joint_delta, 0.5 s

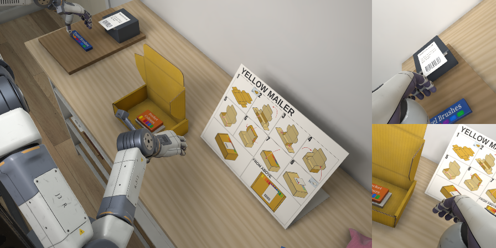R joints -3 58 -31 127 21 -53 62, 411 -229 987, 1 24 -97, 100 -4 0, 86, tips 15 -4 125, 21 97 126, 4 97 125, -12 98 121, -27 95 107. L joints 0 64 -16 89 55 -39 14, 502 502 961, 0 -1 -100, -100 -5 0, 69, tips 15 -5 124, 21 -89 126, 4 -89 125, -12 -89 122, -27 -89 109. Torso joints 899. Base. Camera 72 -798 1907, 38 51 -77, 80 -60 0

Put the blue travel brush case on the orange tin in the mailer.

R502499499499501499499500t500499499m500500500r500500501l499503498 L511486490471505513476498t500497500i500502500m500502500r500503500l499501500 B500500500
